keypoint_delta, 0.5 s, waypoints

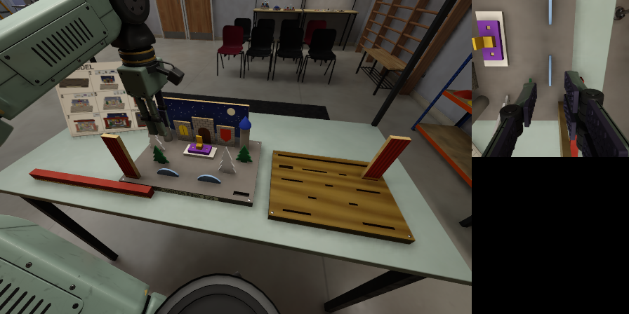R -192 260 396, -1 100 0, -19 0 -98, 29. Base. Camera 468, 0 69 73, 100 0 0

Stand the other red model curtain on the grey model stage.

R697500498501501500501501500 B500500500
